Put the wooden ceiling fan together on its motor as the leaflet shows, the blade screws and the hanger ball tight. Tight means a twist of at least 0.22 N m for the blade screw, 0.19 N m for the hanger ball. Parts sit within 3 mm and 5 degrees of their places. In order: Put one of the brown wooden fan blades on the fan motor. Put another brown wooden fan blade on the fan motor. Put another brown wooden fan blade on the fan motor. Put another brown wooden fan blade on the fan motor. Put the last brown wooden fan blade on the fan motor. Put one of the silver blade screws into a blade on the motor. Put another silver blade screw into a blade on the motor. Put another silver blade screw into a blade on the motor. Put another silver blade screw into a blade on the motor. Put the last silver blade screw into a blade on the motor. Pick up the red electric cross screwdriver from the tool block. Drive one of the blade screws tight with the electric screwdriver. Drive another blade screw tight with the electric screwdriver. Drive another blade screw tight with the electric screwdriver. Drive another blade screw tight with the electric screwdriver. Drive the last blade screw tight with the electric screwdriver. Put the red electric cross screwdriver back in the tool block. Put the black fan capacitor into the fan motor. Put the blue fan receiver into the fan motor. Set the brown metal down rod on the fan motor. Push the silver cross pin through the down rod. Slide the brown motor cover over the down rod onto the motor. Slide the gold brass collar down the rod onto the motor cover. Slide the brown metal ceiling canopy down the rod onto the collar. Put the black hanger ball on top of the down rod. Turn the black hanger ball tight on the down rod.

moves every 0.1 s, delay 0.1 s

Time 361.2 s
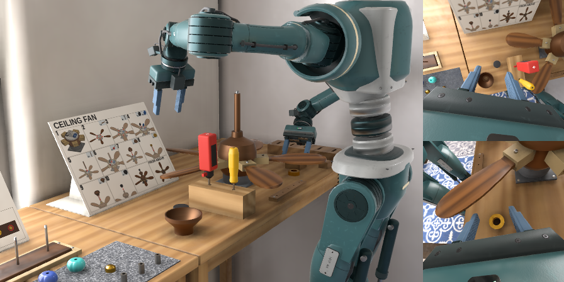C514 R571634719470568433409500541066e646554735 L470571615483594530586499551054e500516525

R500528500
R500530499
R500523500500501500500
R501513500
hold
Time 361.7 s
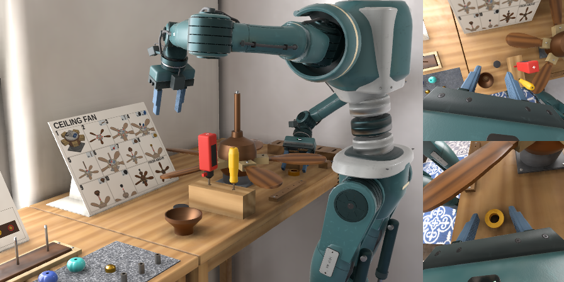C514 R571645719470567433409500541066e642561733 L470571615483594530586499551054e500516525

hold
hold
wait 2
R499500501
hold
hold
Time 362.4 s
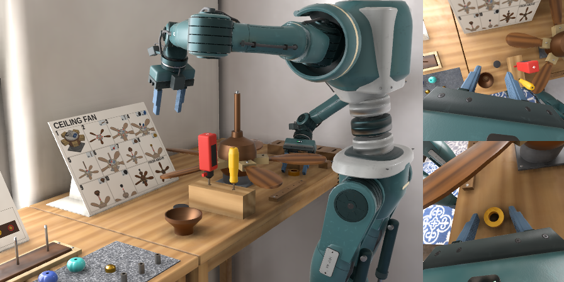C514 R571646719469568433409500542066e642562733 L470571615483594530586499551054e500516525

hold
R500486500
R500472500e510481508
R501469501
R501476499
R500486499
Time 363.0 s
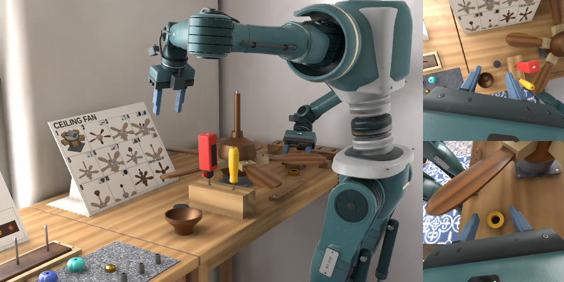C514 R571637719469568433409500542066e645555735 L470571615483594530586499551054e500516525

hold
hold
hold
R500515500500499500500
R500529500
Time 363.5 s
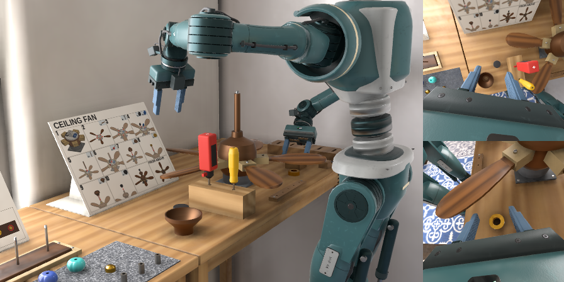C514 R571634719469568433409500542066e646554735 L470571615483594530586499551054e500516525

R500531500
R500524500
R500513500
hold
hold
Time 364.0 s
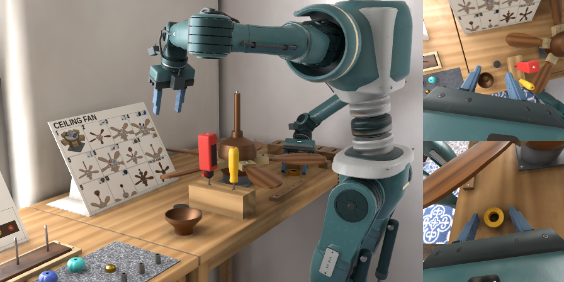C514 R571646719470567433409500541066e641562733 L470571615483594530586499551054e500516525

R500500500
R500498500
R500486500
R500473500
R500471500
R501476500e508483505
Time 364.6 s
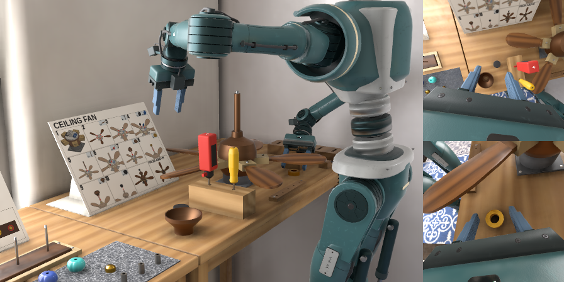C514 R571640719470568433409500541066e644558734 L470571615483594530586499551054e500516525

R501486500
hold
R500500499
hold
R500502500
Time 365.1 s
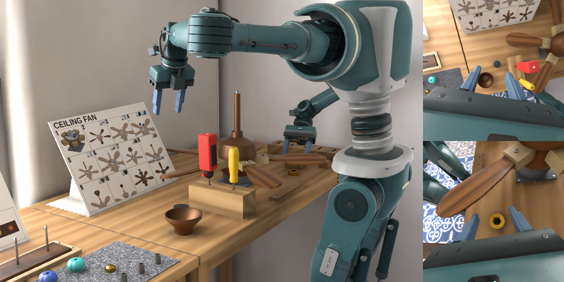C514 R571633719470568433409500541066e646553735 L470571615483594530586499551054e500516525

R499515500
R499527499
R499529499
R500524500
R500514500
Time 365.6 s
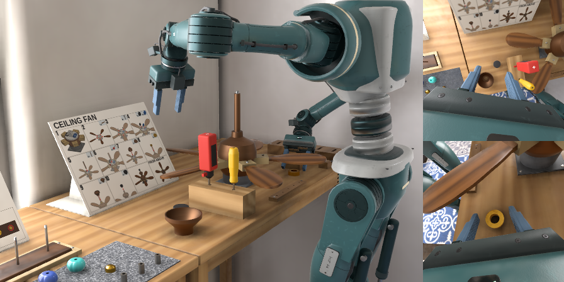C514 R571644719470567433409500541066e642559734 L470571615483594530586499551054e500516525

hold
hold
hold
R500486500
R500472500
R501469501
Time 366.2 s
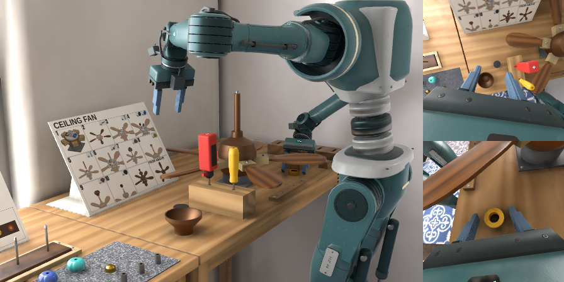C514 R571644719470568433409500541066e642560733 L470571615483594530586499551054e500516525

R502476500
R501486500
hold
hold
hold
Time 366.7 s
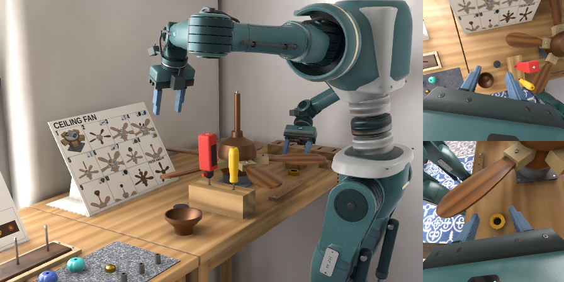C514 R571633719470568433409500541066e647554735 L470571615483594530586499551054e500516525

R499515500e492507500
R498529500
R499531500
R500524500
R500513499
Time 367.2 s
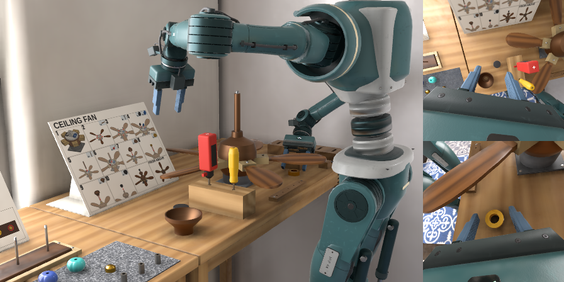C514 R571644719470567433409500541066e642559734 L470571615483594530586499551054e500516525

R500504499
hold
hold
R500486501
R500473501
R500469501
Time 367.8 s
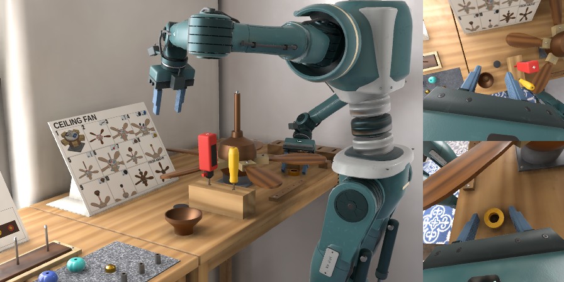C514 R571644719470568433409500541066e642560733 L470571615483594530586499551054e500516525

R500475499
R500485500
hold
R500500500499500500500
hold
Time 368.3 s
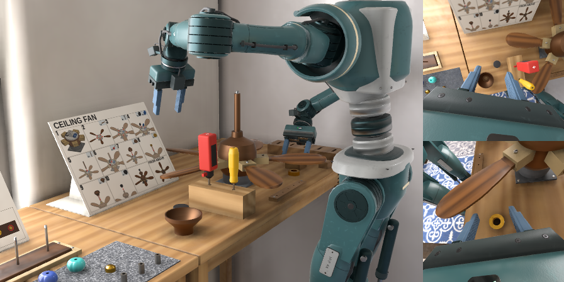C514 R571633719470568433409500541066e646554735 L470571615483594530586499551054e500516525

R500503499
R500515499
R500528500
R500530500e488515495
R500524500e489511497
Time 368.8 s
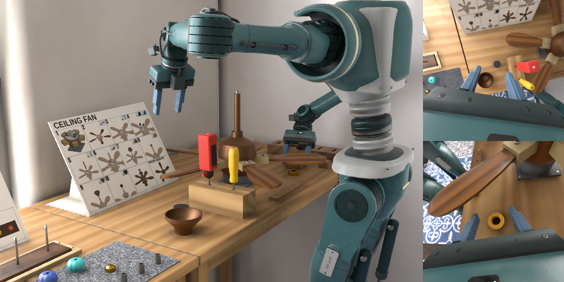C514 R571639719470567432409500541066e644558734 L470571615483594530586499551054e500516525

R500513500
R500505500
hold
hold
R500485500
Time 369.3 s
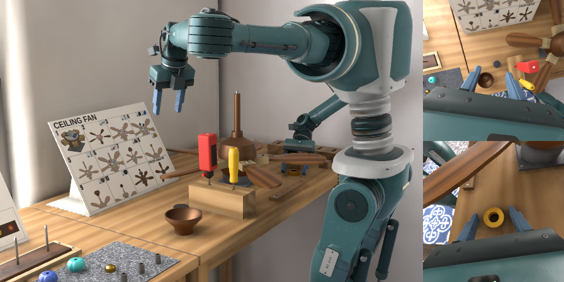C514 R571646719470567432409500541066e641561733 L470571615483594530586499551054e500516525

R500472500
R500469501
R500476500
R500486500
hold
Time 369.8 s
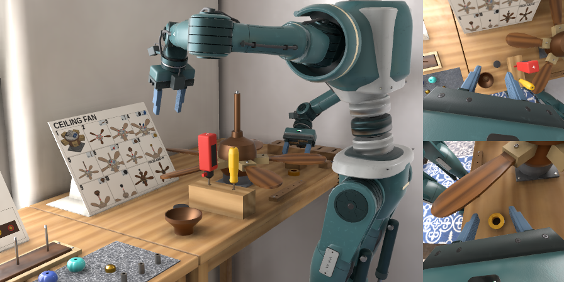C514 R571635719470568433409500541066e645555735 L470571615483594530586499551054e500516525

R500499500
hold
R500502500
R500515500
R500528500
R500530500
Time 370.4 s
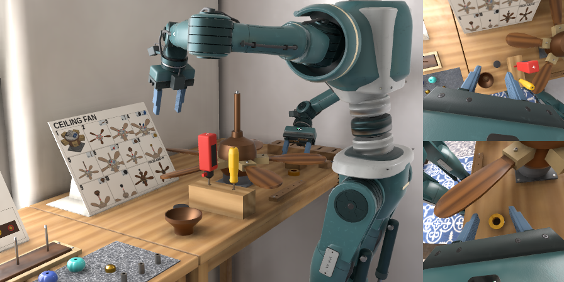C514 R571636719470567433409500541066e645555735 L470571614483594530586499551054e500516525

R500523500501501500500
R500513500
hold
hold
R500500500
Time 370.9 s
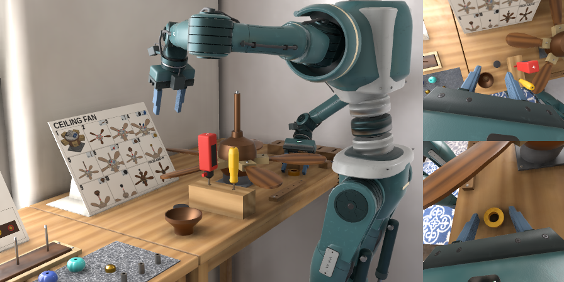C514 R571646719469568433409500542066e642562733 L470571615483594530586499551054e500516525

R500498500
R500486500
R500474501e509482507
R500470500
R501475499
R500486499
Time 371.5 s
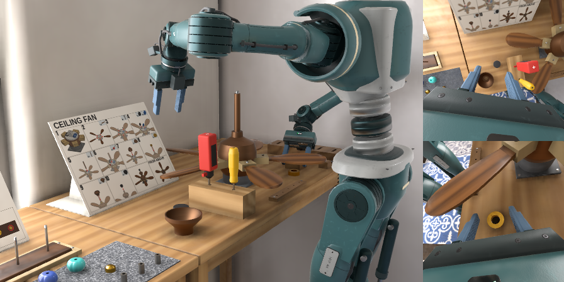C514 R571637719469568434409500542066e645555735 L470571615483594530586499551054e500516525

hold
hold
R500500500
R500502500
R500515501500499500500
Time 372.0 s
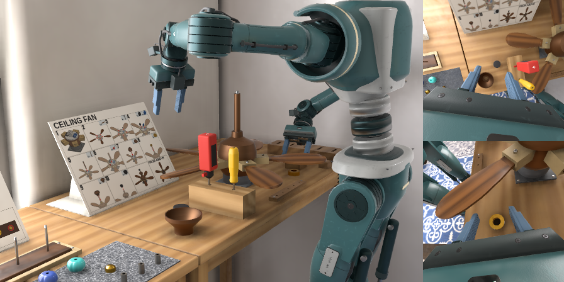C514 R571633719469568433409500542066e646553735 L470571615483594530586499551054e500516525

R500528501
R500530500499499500500
R500523500
R500513500
hold
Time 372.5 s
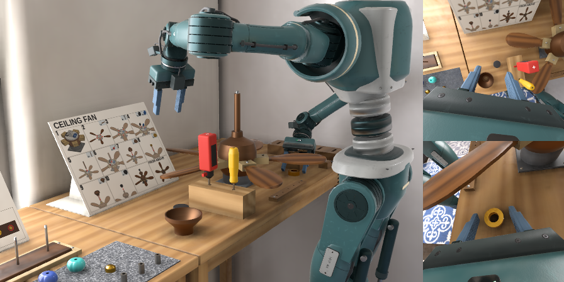C514 R571645719470567432409500541066e641561733 L470571615483594530586499551054e500516525

hold
R500500500
R500498500
R500486500
R500474500
R501470501e512479507
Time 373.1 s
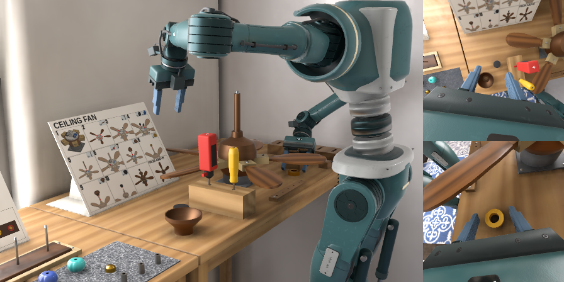C514 R571642719470567432409500541066e642560733 L470571615483594530586499551054e500516525

R501475500e509482506
R500485500
hold
hold
hold
R499515500
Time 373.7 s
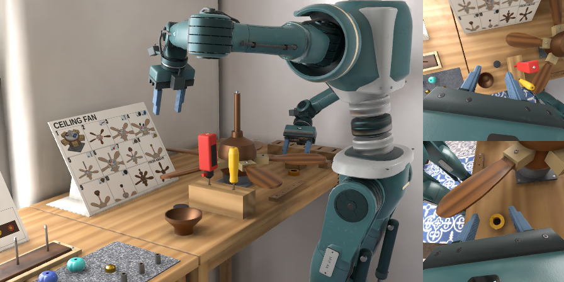C514 R571633719470567432409500541066e646554736 L470571615483594530586499551054e500516525

R499529500501501500500
R500532499
R501525500
R500514500
hold
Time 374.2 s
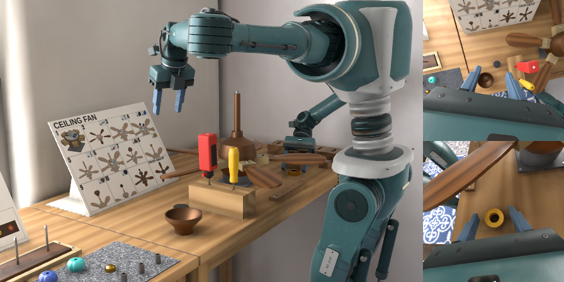C514 R571645719470568433409500541066e642561733 L470571615483594530586499551054e500516525

hold
hold
R500486501
R500472500
R500469500
